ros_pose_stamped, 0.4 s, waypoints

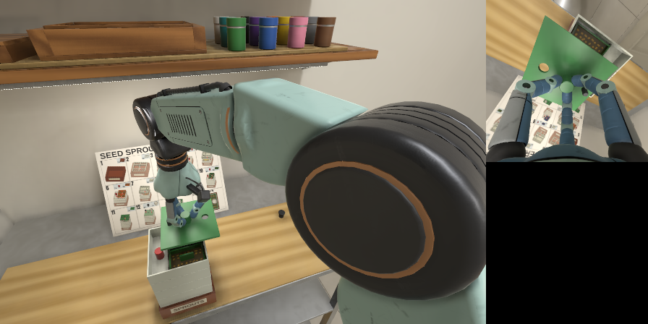R 451 217 261, 0 -1 -100, -3 100 -1, 17, tips 0 -17 146, 14 9 146, -14 9 146. Base. Head -16 34. Camera 60 185 662, 80 -23 -56, -28 -96 0
pose: {position: {x: 0.4508, y: 0.2167, z: 0.2615}, orientation: {x: -0.015, y: 1.000, z: -0.005, w: 0.001}}
gripper: {position: 0.0175}
thumb: {thumb_x: 0.0000, thumb_y: -0.0169, thumb_z: 0.1461}
index: {index_x: 0.0140, index_y: 0.0085, index_z: 0.1461}
middle: {middle_x: -0.0145, middle_y: 0.0086, middle_z: 0.1463}
base: {forward: 0.0000, left: 0.0000, turn_left: 0.000}
head: {pan: -0.279, tilt: 0.595}

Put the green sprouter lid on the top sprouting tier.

pose: {position: {x: 0.4208, y: 0.2456, z: 0.2541}, orientation: {x: -0.027, y: 0.999, z: -0.019, w: -0.011}}
gripper: {position: 0.0025}
thumb: {thumb_x: 0.0000, thumb_y: 0.0029, thumb_z: 0.1352}
index: {index_x: -0.0106, index_y: -0.0065, index_z: 0.1293}
middle: {middle_x: 0.0106, middle_y: -0.0071, middle_z: 0.1284}
base: {forward: 0.0000, left: 0.0001, turn_left: 0.000}
